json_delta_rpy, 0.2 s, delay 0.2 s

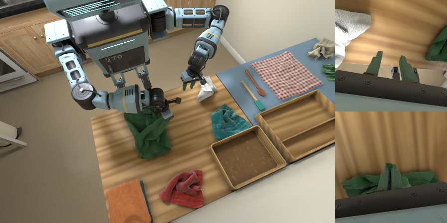R 512 130 901, 9 25 -96, 100 1 9, 4. L 380 299 919, -1 -17 -99, 0 -99 17, 40. Base. Camera 888 6 1704, -45 13 -88, 37 93 -5

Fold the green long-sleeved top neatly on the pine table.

{"right": {"position": {"x": 0.1, "y": 9.6, "z": -2.2}, "grip": 0.06}}
